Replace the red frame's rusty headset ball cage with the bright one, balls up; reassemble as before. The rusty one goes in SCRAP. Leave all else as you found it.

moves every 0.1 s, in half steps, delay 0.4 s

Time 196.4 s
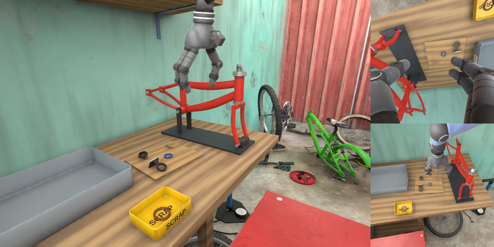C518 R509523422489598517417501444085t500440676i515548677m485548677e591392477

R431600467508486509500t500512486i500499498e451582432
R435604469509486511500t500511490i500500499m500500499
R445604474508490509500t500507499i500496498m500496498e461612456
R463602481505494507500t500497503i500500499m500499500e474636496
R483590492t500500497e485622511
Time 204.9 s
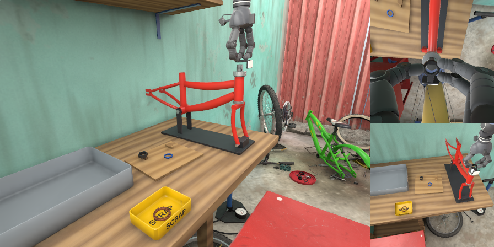C518 R553505458500600500564500577026t500472659i515518660m485522660e637367507

R501508497e494530522
R501510497e493532520
R500508496e493530520
R500508496e493532520
R501506497e493532520
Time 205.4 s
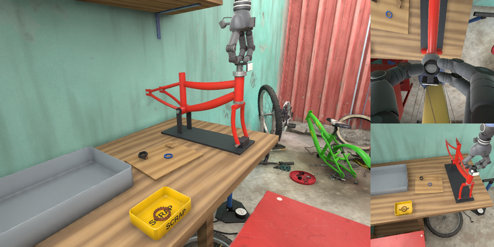C518 R553508458499600501564500576026t500472659i515518660m485522660e636372510

R501508497e493532520
R500508496e493530518
R500508496e496526515
R503508497
R503506497
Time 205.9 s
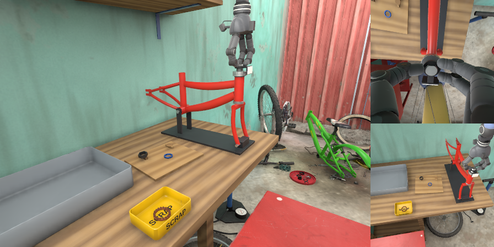C518 R553511458499600501565500576026t500472659i515518660m485522660e635379515

R501502497
R501502497
R501504497
R501506497
hold
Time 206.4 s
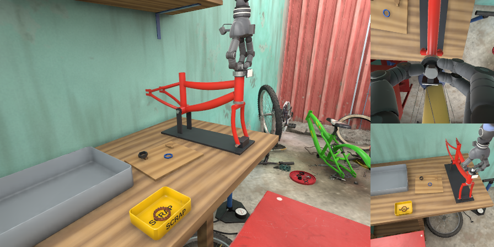C518 R553513458499600501565500576026t500472659i515519660m485522661e633384517

R501498497
hold
hold
hold
hold
hold
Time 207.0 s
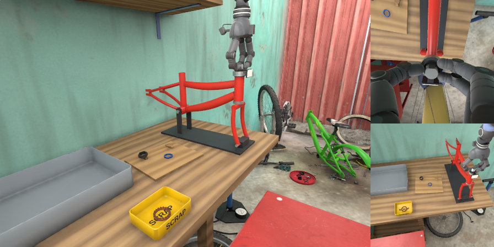C518 R553514458499600501564500576026t500472659i515519660m485522660e633384517

Rt500504499i500497499m500496498
Rt500501500i500499500m500499500
Rt500499500i500501500m500501500
Rt500497500i500503500m500503500
Rt500495500i500505500m500505500
Rt500493500i500511500m500508500
Rt500494500i500513500m500509500
R503496497t500497500i500510500
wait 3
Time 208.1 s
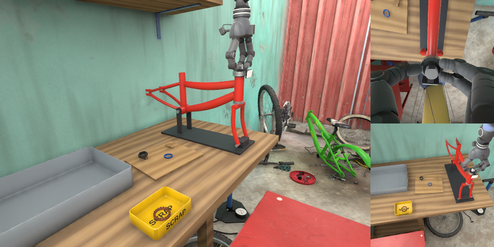C518 R553514458499600501565500576035t500468659i515524660m485527661e633384517

hold
hold
hold
R502496495
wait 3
R501470497i500499499m500499499
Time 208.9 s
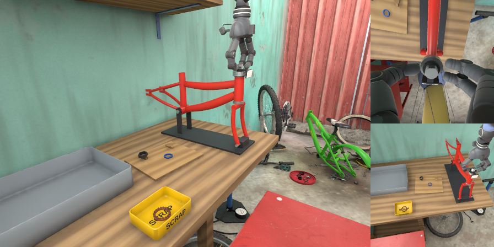C518 R553514458499600501565500576047t500465659i515534660m485534661e633384517

R497442493t500502500i500497499m500497499
R475428472t500500501i500499499m500499499
R449438448500502500500t500502499i500497499m500497499e464470452
R423470427t500501500i500501500m500501500e429484432
R408500413500504500500e407504425
R403522411i500501501
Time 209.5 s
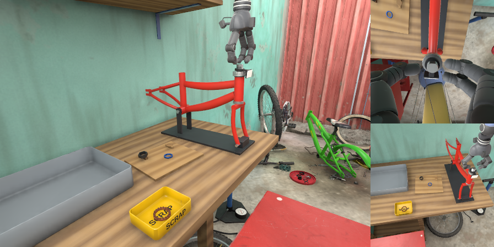C518 R552506457499600501565500576044t500466659i515532660m485532660e635381517

R403532418500504500500t500499500
R410556439
R418580461499504503500
R424602485e427576466
R429610498499504503500e433582470
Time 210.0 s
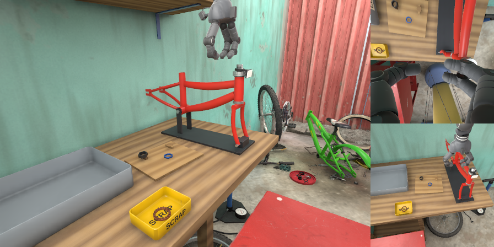C518 R529503438500600501566499575044t500467659i515532660m485532660e616378499

R434612503e438584472
R434612503499504503500e442588471
R432614503
R434614503501504502500
R434614504
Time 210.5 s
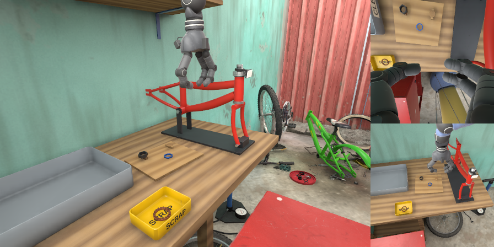C518 R508527431501600500569499572045t500466659i515532660m485533660e594394485

R437614505499504503500
R446612512
R459604516
R473584514e479586483
R484562513e489574494
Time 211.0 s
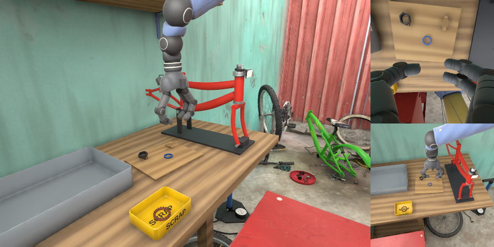C518 R489558432502600500571499570045t500466659i515532660m485533660e579418474

R493532509e496548500
Re499528503
R502496499
hold
hold
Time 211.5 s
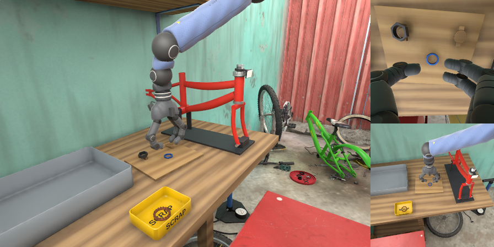C518 R481580436501600499572500570045t500466659i515532660m485533660e572440468

hold
hold
R501498502
hold
hold
hold
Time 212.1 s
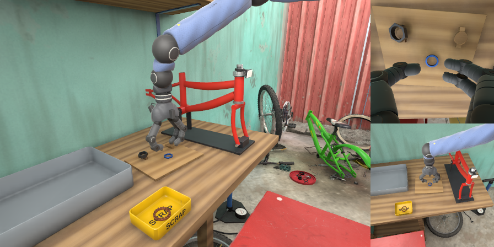C518 R481581436500600499572500570045t500466659i515532660m485533660e572442469

R502510495e497524497
R502524495e497546497
R502532495e495548493
R500530496e493540490
R500526496
R502524495t500506500i500496500m500496500
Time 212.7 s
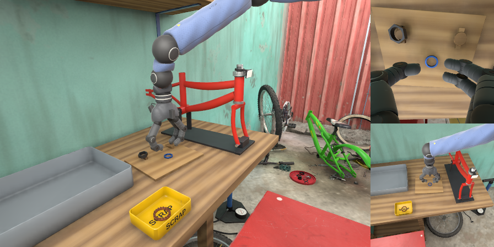C518 R480582436500600499572500570045t500466659i515532660m485533660e572443469

R501512497t500514500i500488500m500488500
Ri500488500
Rt500510500i500488500m500488500
Rt500499500i500499500m500501500
Rt500497498i500498498m500499498
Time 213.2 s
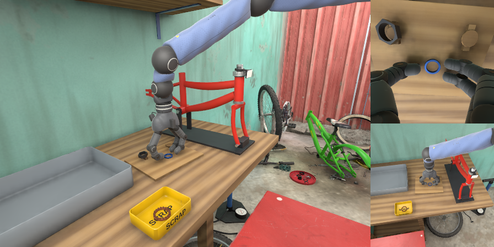C518 R480590435501600499572500570043t500467659i515532660m485532660e572451468

Rt500500497i500496497m500497497
Rt500502497m500496498
Rt500502499i500496499m500496500
Rt500503499
R501492497i500496499m500496499
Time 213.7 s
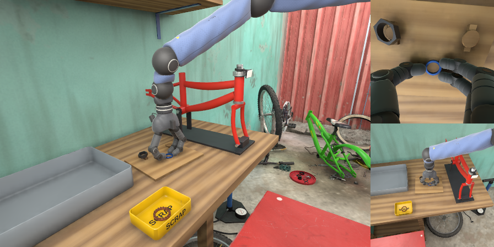C518 R480591436500600499572500570025t500476659i515523661m485523660e572452468

R501476497t500505499i500496499m500495499
R501458497i500495498m500495498
R502450499
R504454498t500506498m500494498
R501472497t500506497
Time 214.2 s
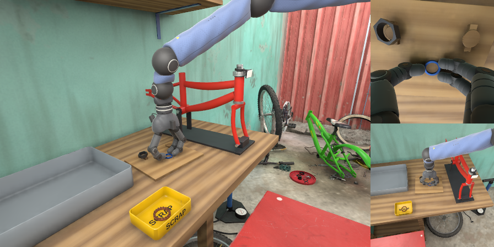C518 R480591436500600499572500570024t500475658i515521660m485522660e572452468

hold
hold
Rt500507497m500494497
R504492498
R514474496
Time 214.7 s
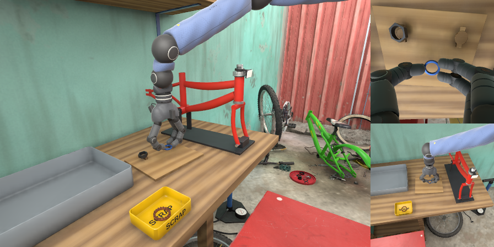C518 R480581436500600499572501570024t500475659i515520660m485521660e573445470

R526450495i500495498
R541424495502498499500
R552404495500496500500t500508496
R559392490500496500500
R562388493
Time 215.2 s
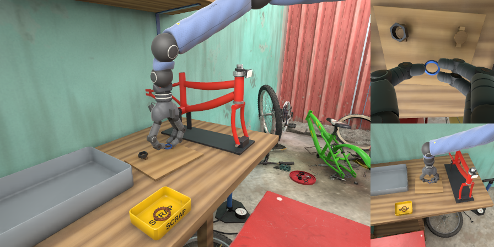C518 R481579435500600499572500570024t500475659i515520660m485521660e573444471

R561386491499498498500e536422532
R562386493498496496500
R561384491
R561384491501496497500
R561386491
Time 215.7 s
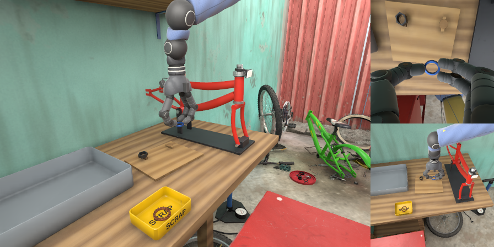C518 R493558434499600500570501571023t500475659i515520660m485521660e582425484

R561384491
R567388499498498496500e552432525
R573396508498496496500m500493496
R583418532498496496500
R592444556501496497500
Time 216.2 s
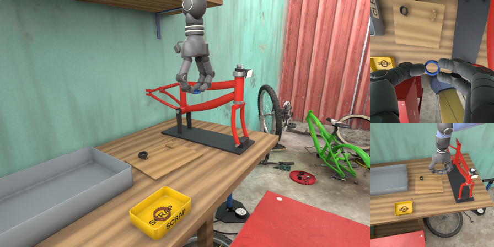C518 R511525432499600500568501573023t500475659i515520660m485521660e595404493

R595464574501496497500
R595476579e592486571
R592486578498498496500e598468556
R581494567e589470544
R553514542501498497500e549500533
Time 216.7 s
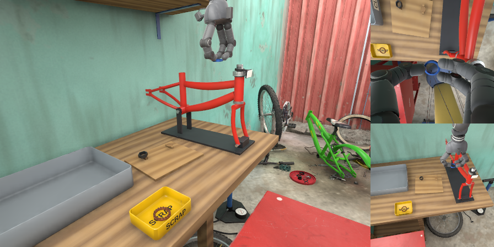C518 R531502439499600500566501575023t500475659i515520660m485521660e614389505

R525534518e510522522
R505528502
hold
Ri500496499
hold
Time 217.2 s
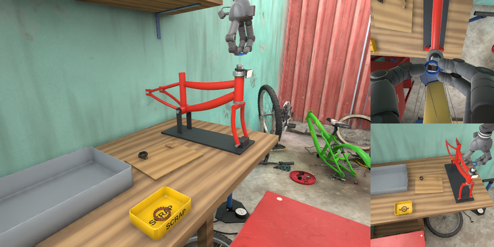C518 R552500457499600499564501577023t500475659i515520660m485521660e636384519

hold
R501498497
hold
R500498496
hold
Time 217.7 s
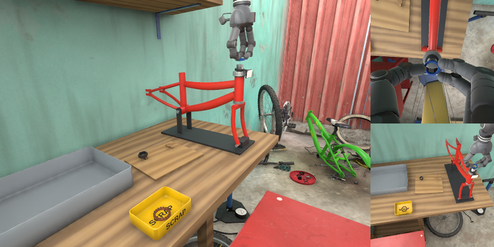C518 R553504458500600500564500577023t500475659i515520660m485521660e636386520

hold
hold
R501500497
R501506497
R500510496
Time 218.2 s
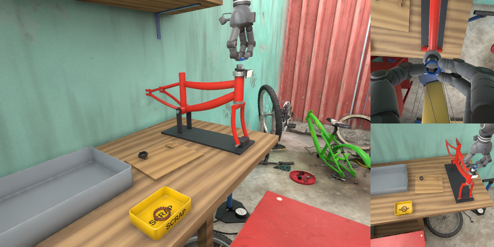C518 R553504457500600500564500577023t500475659i515520660m485521660e635386520

R500510496
R501508497
R501508497
R501508497
R501508497
R501508497
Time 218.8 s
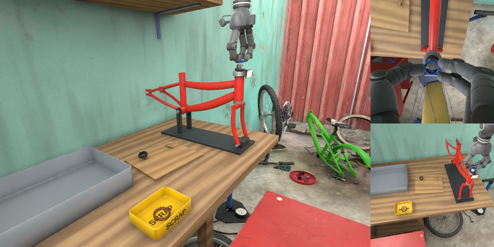C518 R553506457501600500564500577023t500475659i515520660m485521660e634387520

R500508496
R500496496
hold
hold
hold
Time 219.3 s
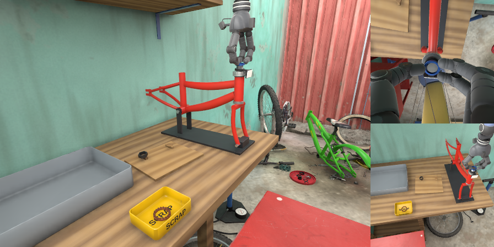C518 R553509458500600500564500577024t500475659i515520661m485521660e634389520

hold
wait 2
R501496497
R502498499
R502504499
R503508497
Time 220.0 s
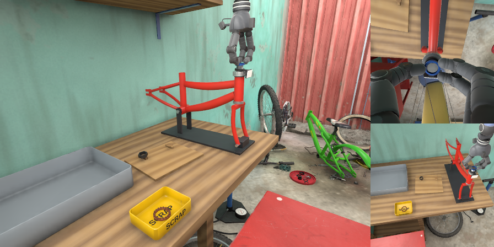C518 R553508458500600500564500577024t500475659i515521661m485522660e634389521

R503508497
R501506497
R501506497
R501506497
R503504497
R501502497
R501502497
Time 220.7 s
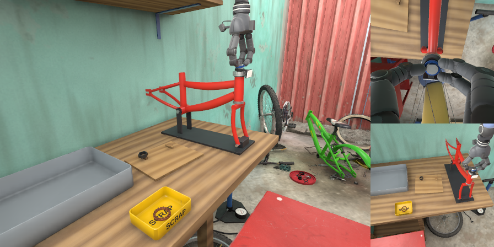C518 R553511458500600500564500577024t500475659i515521661m485522660e633390521

R501504497
R503504497
R501498497
hold
hold
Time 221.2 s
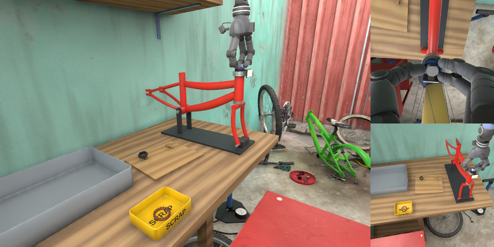C518 R553512458500600500564500577024t500475658i515521661m485522660e633391521

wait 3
Rt500506498
Rt500503499i500497499m500497499
Rt500499500i500501500m500501500
Rt500498500i500502500m500502500
Rt500496500i500504500m500504500
Rt500495500i500505500m500505500
R503496497t500491500i500511499m500509500
